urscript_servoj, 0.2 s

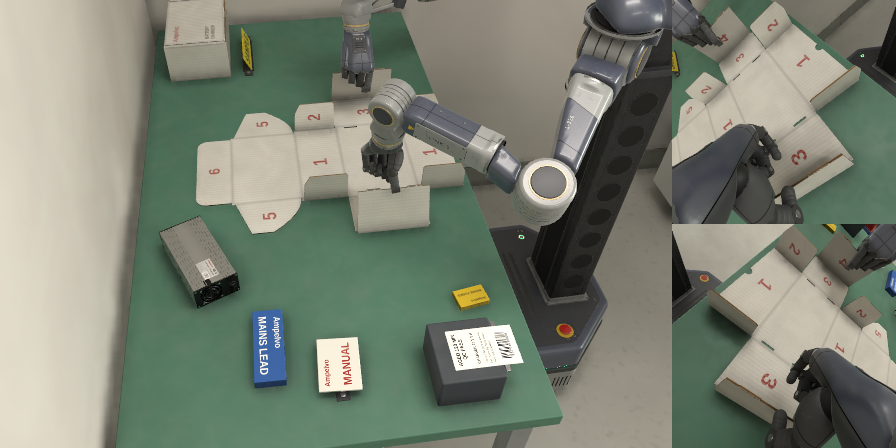R joints 49 58 -71 92 70 -97 -53, 451 -214 87, 0 -37 -93, 2 93 -37, 21, tips 17 22 104, 17 75 108, 6 43 74, -10 40 66, -21 39 60. L joints 45 67 -80 89 78 -89 -50, 460 184 87, 1 37 -93, 2 93 37, 22, tips 18 -22 104, 17 -74 107, 6 -44 74, -10 -40 66, -21 -39 60. Torso joints 567. Base. Camera 705 1146 1019, -9 -68 -72, -99 15 -1
servoj([0.8495, 1.0199, -1.2460, 1.6024, 1.2211, -1.6990, -0.9293]) # right
rq_move(198) # right
set_thumb([0.017, 0.022, 0.104]) # right
set_index([0.017, 0.075, 0.108]) # right
set_middle([0.006, 0.043, 0.074]) # right
set_ring([-0.010, 0.040, 0.066]) # right
set_little([-0.021, 0.039, 0.060]) # right
servoj([0.7853, 1.1700, -1.3955, 1.5607, 1.3639, -1.5539, -0.8758]) # left
rq_move(197) # left
set_thumb([0.018, -0.022, 0.104]) # left
set_index([0.017, -0.074, 0.107]) # left
set_middle([0.006, -0.044, 0.074]) # left
set_ring([-0.010, -0.040, 0.066]) # left
set_little([-0.021, -0.039, 0.060]) # left
set_torso([0.567])
set_base([0.000, 0.000, 0.0000])

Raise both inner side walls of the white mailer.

servoj([0.8183, 1.0262, -1.2494, 1.6026, 1.2137, -1.7064, -0.8967]) # right
rq_move(187) # right
set_thumb([0.019, 0.019, 0.106]) # right
servoj([0.7624, 1.1730, -1.3985, 1.5618, 1.3593, -1.5549, -0.8495]) # left
rq_move(188) # left
set_thumb([0.019, -0.019, 0.106]) # left
set_index([0.017, -0.073, 0.107]) # left
set_ring([-0.010, -0.041, 0.066]) # left
set_little([-0.021, -0.039, 0.059]) # left
set_torso([0.566])
